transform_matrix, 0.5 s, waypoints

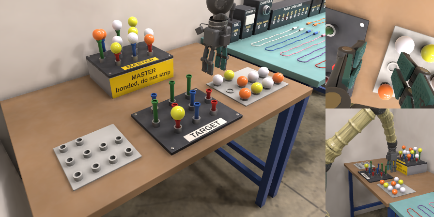R 666 -315 104, 0 1 -100, -29 -96 -1, 54. Camera 257 476 514, 54 -63 -56, -78 -63 -4
matrix: 0.957 -0.289 0.000 0.666 -0.289 -0.957 0.010 -0.315 -0.003 -0.009 -1.000 0.104; gripper: 0.054

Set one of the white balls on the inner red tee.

matrix: 0.958 -0.287 -0.003 0.673 -0.287 -0.958 0.004 -0.369 -0.004 -0.003 -1.000 0.075
